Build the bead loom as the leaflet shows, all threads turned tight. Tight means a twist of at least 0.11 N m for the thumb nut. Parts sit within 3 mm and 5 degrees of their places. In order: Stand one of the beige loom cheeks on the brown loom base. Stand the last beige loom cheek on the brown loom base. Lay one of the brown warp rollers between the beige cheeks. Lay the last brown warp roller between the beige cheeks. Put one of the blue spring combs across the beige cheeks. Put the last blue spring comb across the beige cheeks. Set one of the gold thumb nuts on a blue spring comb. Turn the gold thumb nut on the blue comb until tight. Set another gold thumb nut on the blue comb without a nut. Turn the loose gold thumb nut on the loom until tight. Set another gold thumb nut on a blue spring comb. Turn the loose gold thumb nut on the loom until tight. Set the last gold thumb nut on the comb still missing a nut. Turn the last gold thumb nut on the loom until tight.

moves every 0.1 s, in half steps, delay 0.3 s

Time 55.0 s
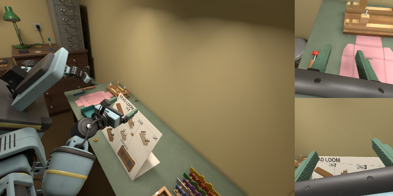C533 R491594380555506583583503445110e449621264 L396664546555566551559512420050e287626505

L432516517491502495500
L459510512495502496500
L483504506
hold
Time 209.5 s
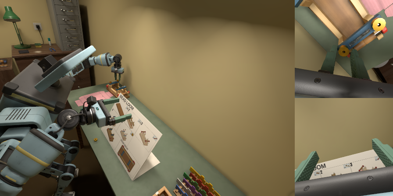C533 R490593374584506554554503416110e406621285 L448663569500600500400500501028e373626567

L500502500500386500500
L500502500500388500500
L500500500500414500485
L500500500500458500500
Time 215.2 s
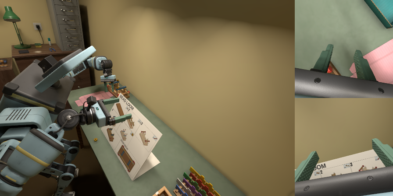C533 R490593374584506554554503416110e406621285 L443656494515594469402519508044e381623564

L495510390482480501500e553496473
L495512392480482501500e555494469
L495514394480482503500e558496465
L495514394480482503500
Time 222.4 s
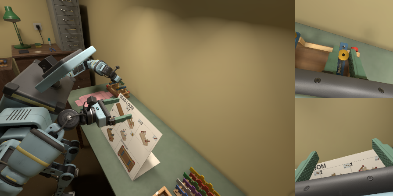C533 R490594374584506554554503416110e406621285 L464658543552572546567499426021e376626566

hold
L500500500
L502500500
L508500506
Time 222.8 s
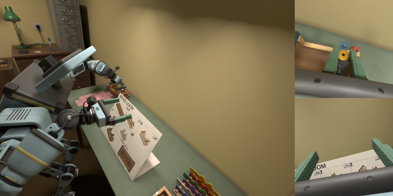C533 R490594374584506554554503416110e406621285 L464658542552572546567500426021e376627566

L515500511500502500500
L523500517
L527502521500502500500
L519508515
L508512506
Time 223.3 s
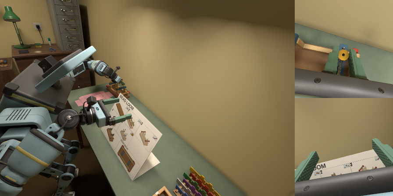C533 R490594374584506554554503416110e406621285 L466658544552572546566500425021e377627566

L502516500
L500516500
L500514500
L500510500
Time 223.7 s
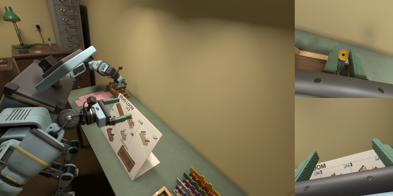C533 R490594374584506554554503416110e406621285 L470660547552572546566500425021e378628565

hold
hold
hold
L500502500500500500511
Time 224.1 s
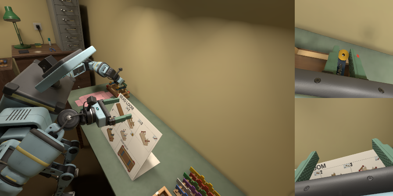C533 R490594374584506554554503416110e406621285 L469663547552572546566500425021e378629565

hold
hold
hold
L500490500495506512500
L498474498488514533500
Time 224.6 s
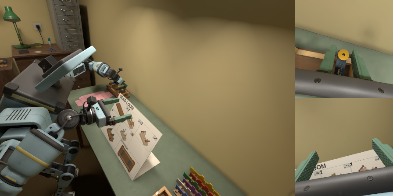C533 R490594374584506554554503416110e406621285 L470663547552572546566500425032e378629565

L498470496490532547500
Re500500500 L498486494501558552500e519472489
L498500496509576552500
L498502498508584548500
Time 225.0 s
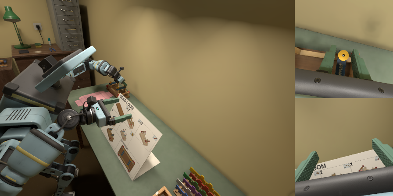C533 R490593374584506554554503416110e406621285 L469660547543582538559506420032e381625564

L498504498506586546500
L496504498502588542500
L496508496490574541500
L496518496476546541500
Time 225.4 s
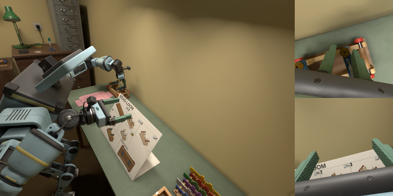C533 R490594374584506554554503416110e406621285 L469659546527594522501523403032e385622562

L498518496476522533500
L500510498487508515500
L500502500496502502500
hold
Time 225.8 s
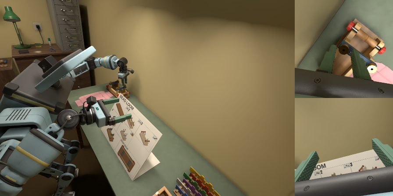C533 R490594374584506554554503416110e406621285 L468662545503600503453504412032e393622558

hold
L500500500
L500500500500500500496
L500504504
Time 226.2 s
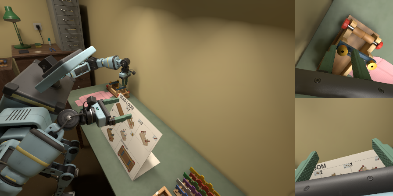C533 R490594374584506554554503416110e406621285 L468662545500600499451499413032e394623558

L500506506502500498500
L500506504
L500502500500500500486
hold
hold
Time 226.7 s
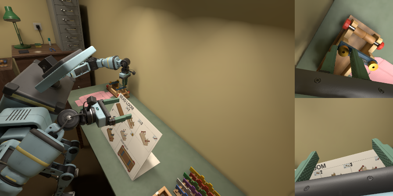C533 R490594374584506554554503416110e406621285 L468663546501600500451501413028e393623558

hold
L500500500500508500500
L500500500500546500490e500496500
L500500500500590500500
L500500500500608500500
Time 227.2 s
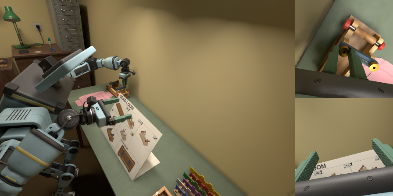C533 R490594374584506554554503416110e406621285 L468663546501600500450500413021e393623558

L500500500500612500500
L500500500500612500500e500498502
L500500500500612500500
L500500500502612500500
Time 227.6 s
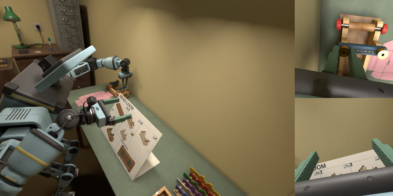C533 R490594374584506554554503416110e406621285 L468663546501600500407501462021e393623558

L500500500502612500500
L498500500500612500500
L498500500500614500500e498498502
L498500500500614500500
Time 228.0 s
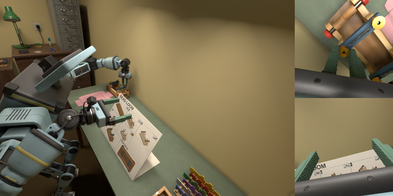C533 R490594374584506554554503416110e406621285 L468663546501600500407500535021e394623558

L498500500500604500510
L498500500500564500507
L500500500500522500500
hold
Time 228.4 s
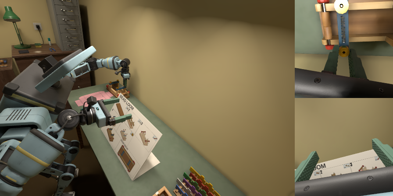C533 R490594374584506554554503416110e406621285 L468663546501600500475500597021e393624558

L500500500500492500500
L500500500500452500500
L500498500500410500500
L500498500500392500500e502492500
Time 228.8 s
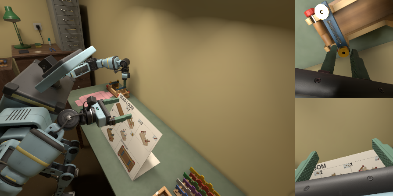C533 R490594374584506554554503416110e406621285 L468663546501600500493500600028e393624558

L500498500500388500500
L500498500498388500500
L500500500498388500500
L500500500500388500500e500496500
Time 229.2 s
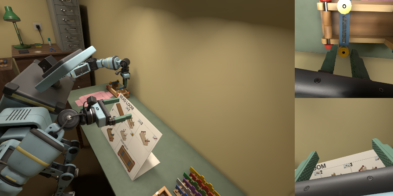C533 R490593374584506554554503416110e406621285 L468663546501600500442500581028e393624558

L500500500500386500500
L500500500500386500500
L500502500500388500500
Re500502500 L500502500500388500500e498494500
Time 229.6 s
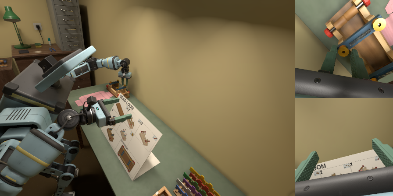C533 R490593374584506554554503416110e405621285 L468663546501600500400501498028e393623558

L500502500500396500485
L500500500500436500500
L500498500500478498500
hold
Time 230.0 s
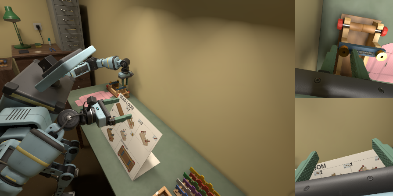C533 R490594374584507555554503416110e406622285 L468663546500600500435500424028e393622558

L500500500500508500500
L500500500500548500500
L500500500500590500490
L500500500500608500500
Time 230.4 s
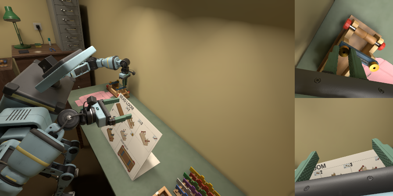C533 R490594374584506554554503416110e406621285 L468663546501600500451501413021e393622558

L500500500500610500500e500500502
L500500500500612500500
L500500500500614500500
L500500500500612500500
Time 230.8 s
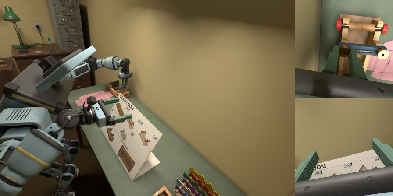C533 R490594374584506554554503416110e406621285 L468663546501600500412501453021e393623558

L500500500502612500500e502498500
L498500500502612500500
L498500500500612500500
L498500500500612500500
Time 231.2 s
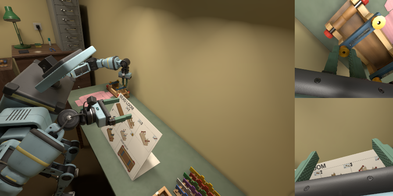C533 R490594374584506554554503416110e406621285 L468663546501600500411500545021e394624558

L498500500500606500510e500494502
L498500500500566500508
L498500500500522500500
L500500500
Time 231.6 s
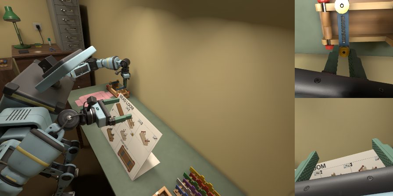C533 R490594374584506554554503416110e406621285 L468663546501600500465500594021e393624558

L500500500500492500500
L500500500500452500500
L500498500500410500500
L500498500500392500500
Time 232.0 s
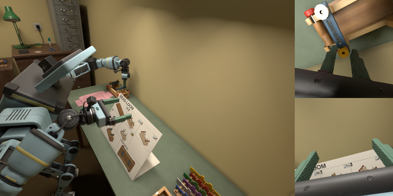C533 R490594374584506554554503416110e406621285 L468663546501600500493500600029e393623558

L500498500500388500500
L500500500498386500500
L500500500498388500500e500496500
L500500500500388500500
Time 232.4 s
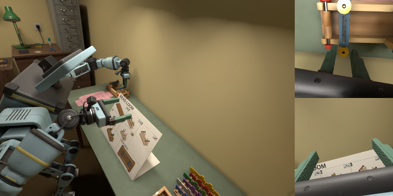C533 R490594374584506554554503416110e406621285 L468663546501600501433500575029e393623558

L500498500500388500500
L500502500498386500500
Re500502500 L500502500500388500500e500494500
L500502500500388500500
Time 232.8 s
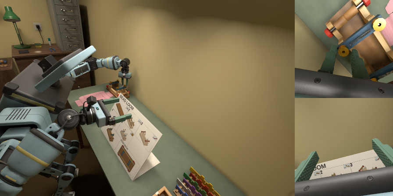C533 R490593374584506554554503416110e405621285 L468663546501600500400501498029e393623558

L500498500500396500485
L500500500500434500500
hold
hold
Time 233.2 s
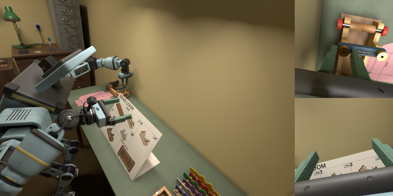C533 R490594374584506554554503416110e406621285 L468663546500600500435501424028e393623558

hold
L500502500500500500490
hold
hold
L500502500500548500500
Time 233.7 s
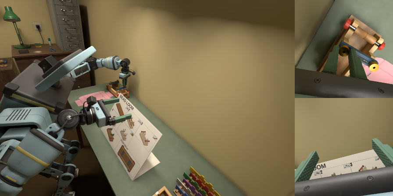C533 R490594374584506554554503416110e406621285 L468663546500600500451501413021e393623558

L500502500500596500500
L500502500500612500500e500500502
L500502500500612500500
L500502500500612500500
L500502500500612500500
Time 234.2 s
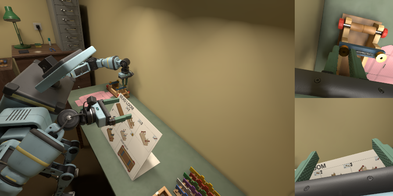C533 R490593374584506554554503416110e406621285 L468663546501600500412501453021e393623558

L500502500500614500500e500498502
L500502500500612500500
L498502500500612500500
L498502500500612500500
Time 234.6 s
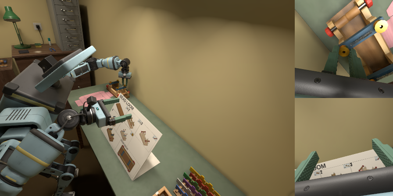C533 R490594374584506554554503416110e406621285 L468663546501600500407501536021e393623558

L498502500500614500500
L498502500500606500510
L498502500500564500507
L500502500500522500500
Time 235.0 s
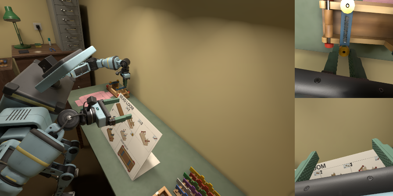C533 R490594374584506554554503416110e406621285 L468663546501600500466500594021e394624558

L500500500
L500498500500492500500e500492500
L500498500500452500500e500490500
L500498500500410500500
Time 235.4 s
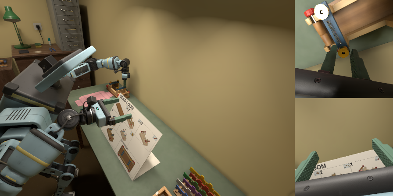C533 R490594374584506554554503416110e406621285 L468664546501600500494500600028e393625558

L500498500500392500500
L500498500500388500500
L500500500500386500500
L500500500500388500500e500494500
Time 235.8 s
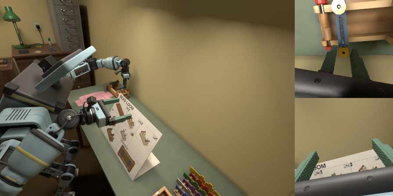C533 R490594374584506554554503416110e406621285 L468663546501600500442500581028e393623558

L500500500498388500500
L500498500498388500500
L500502500500388500500
L500502500500388500500
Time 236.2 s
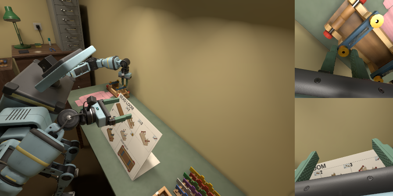C533 R490593374584506554554503416110e405621285 L468663546501600500400501509028e393623558

Re500502500 L500502500500388500500e498494500
L500500500500394500485
L500498500500434500500
L500500500500478500500
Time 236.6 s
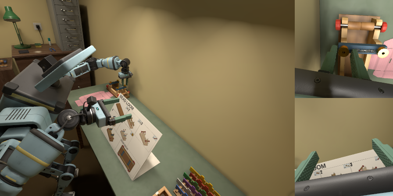C533 R490594374584506555554503416110e406621285 L468663546500600500428500431028e393623558

hold
L500500500500508500500
L500500500500548500500
L500500500500590500490
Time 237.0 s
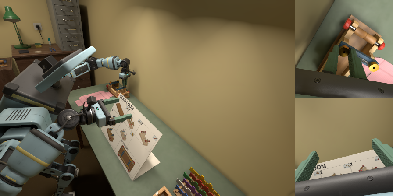C533 R490593374584506554554503416110e406621285 L468663546500600500451500413021e393622558

L500500500500608500500
L500500500500612500500e498500502
L500500500500612500500
L500500500500612500500
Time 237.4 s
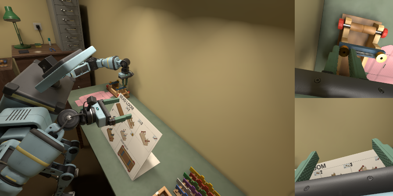C533 R490594374584506554554503416110e406621285 L468663546500600500412500453021e393623558

L500500500500614500500
L500500500500614500500e498498502
L500500500500612500500
L498500500500612500500
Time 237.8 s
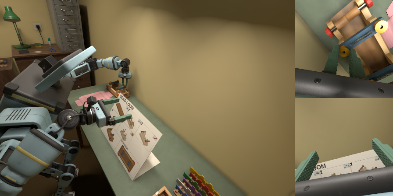C533 R490594374584506554554503416110e406621285 L468663546500600500407500536021e394624558

L498500500500612500500
L498502500500604500510
L498502500500566500508
hold
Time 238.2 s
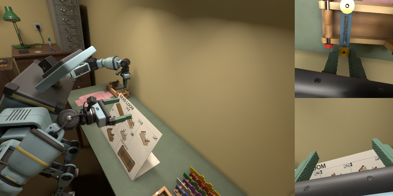C533 R490594374584506554554503416110e406621285 L468663546500600500466500594021e394624558

hold
L500500500500492500500
L500498500500452500500e500494500
L500498500500410500500
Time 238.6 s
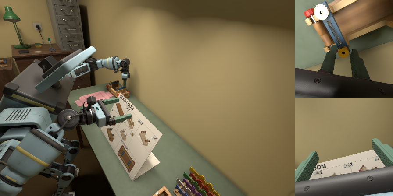C533 R490594374584506554554503416110e406621285 L468664546500600500494500600029e394624558

L502498500500392500500
L502498500500388500500e496494502
L500498500500388498500
L498498500500388500500
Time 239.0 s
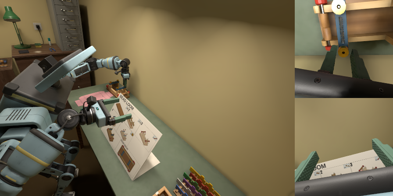C533 R490594374584506554554503416110e406621285 L468663546500600500442500581029e394624558

L500500500498388500500
L502500500498388500500
L500502500500386500500e498496502
L500502500500388500500
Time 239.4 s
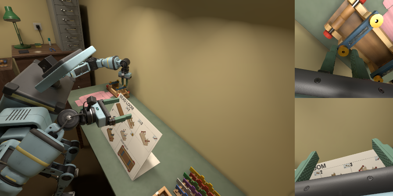C533 R490594374584506554554503416110e406621285 L468663546500600500400500509029e394623558

L500500500500388500500
L500502500500396500485
L500500500500434500500
hold
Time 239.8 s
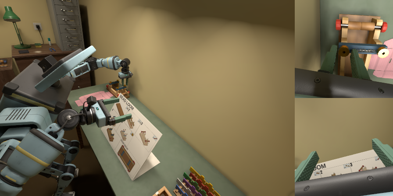C533 R490594374584506554554503416110e405621285 L468663546500600500428500431029e394623558

hold
hold
hold
L500500500500548500490e498494502
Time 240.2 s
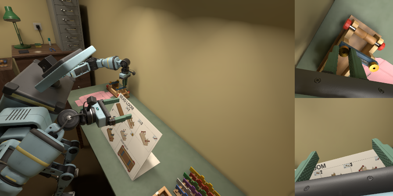C533 R490594374584506554554503416110e405621285 L468663546500600500451500413021e394623558

L500500500500594500500
L500500500500610500500
L500500500500612500500
L500500500500612500500
L500500500500612500500
